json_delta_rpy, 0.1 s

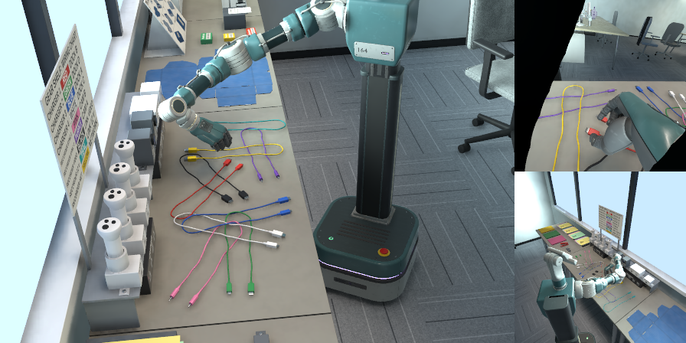R 457 -388 85, -45 -2 -89, -5 100 0, 17, tips 15 25 125, 15 69 125, 6 44 74, -10 40 66, -21 39 60. Base. Camera 1953 517 1168, -73 -38 -57, -43 90 -5

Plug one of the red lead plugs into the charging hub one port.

{"arm": {"position": {"x": 2.8, "y": 1.0, "z": -8.6}}}
